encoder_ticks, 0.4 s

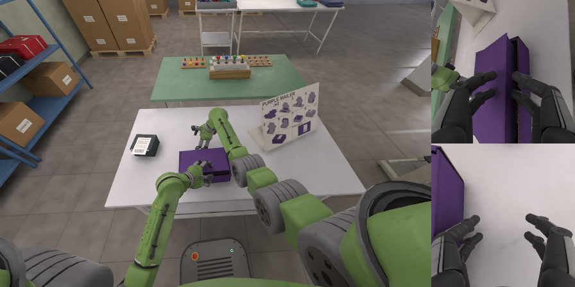R joints -11 41 4 46 51 -92 34, 673 19 49, 17 43 -89, 98 -1 18, 79, tips 18 -48 147, 18 47 147, -18 48 147, -18 -47 147. L joints -20 -40 46 103 41 -77 30, 440 -13 117, 52 -51 -69, -80 0 -60, 25, tips 18 22 145, 18 -19 144, -18 -23 145, -18 21 145. Torso joints 716. Base. Head -7 53. Camera 105 -8 774, 60 -7 -80, -12 -99 0
1921,2515,2098,2570,2623,1005,2434,79,18,-48,147,18,47,147,-18,48,147,-18,-47,147,1816,1588,2568,3218,2510,1170,2392,25,18,22,145,18,-19,144,-18,-23,145,-18,21,145,716,0,0,2048,1968,2652

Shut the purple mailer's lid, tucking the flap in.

1923,2563,2070,2537,2620,1018,2421,80,18,-48,147,18,48,147,-18,48,147,-18,-48,147,1865,1672,2704,3027,2715,840,2611,43,18,30,147,18,-29,147,-18,-34,148,-18,30,147,716,0,0,2048,1968,2652
